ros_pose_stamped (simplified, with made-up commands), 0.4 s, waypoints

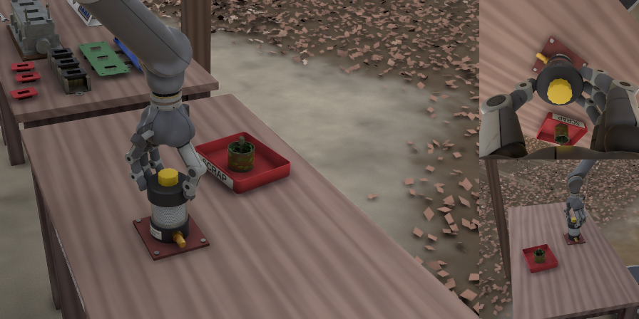R 629 -54 137, 0 0 -100, -49 87 0, 83, tips 0 -53 176, 30 44 178, 0 53 178, -30 45 178. Base. Camera 236 -1062 821, 42 76 -50, 88 -47 3
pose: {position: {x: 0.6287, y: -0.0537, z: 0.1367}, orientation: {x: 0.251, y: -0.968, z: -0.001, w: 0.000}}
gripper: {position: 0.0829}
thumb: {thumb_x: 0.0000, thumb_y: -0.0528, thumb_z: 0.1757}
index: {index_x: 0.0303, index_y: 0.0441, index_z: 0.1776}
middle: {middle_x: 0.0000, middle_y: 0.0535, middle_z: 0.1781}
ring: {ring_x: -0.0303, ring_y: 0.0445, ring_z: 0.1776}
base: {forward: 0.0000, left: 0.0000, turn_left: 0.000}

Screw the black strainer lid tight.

pose: {position: {x: 0.6277, y: -0.0526, z: 0.1368}, orientation: {x: -0.166, y: -0.986, z: 0.000, w: -0.001}}
gripper: {position: 0.0681}
thumb: {thumb_x: 0.0000, thumb_y: -0.0203, thumb_z: 0.1689}
index: {index_x: 0.0303, index_y: 0.0284, index_z: 0.1748}
middle: {middle_x: 0.0000, middle_y: 0.0296, middle_z: 0.1752}
ring: {ring_x: -0.0303, ring_y: 0.0279, ring_z: 0.1748}
base: {forward: -0.0002, left: 0.0000, turn_left: 0.001}
